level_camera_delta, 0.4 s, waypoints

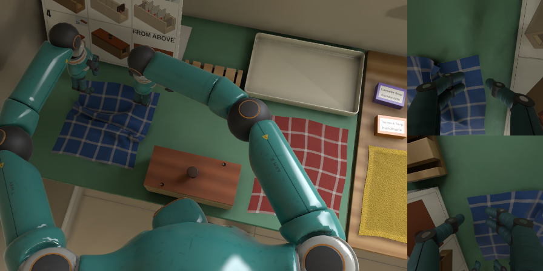R -170 1071 491, -9 99 13, -35 9 -93, 37, tips 0 -28 145, 12 26 146, -12 27 147. L -345 1078 530, 0 100 1, 33 -1 94, 37, tips 0 27 146, 12 -27 146, -12 -26 147. Base. Camera 1121, -1 95 31, 100 1 0

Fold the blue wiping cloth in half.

R458499384486500490501t500500500i500501500m500501500 L464496408501500500501t500500500i500499500m500499500 B500500500
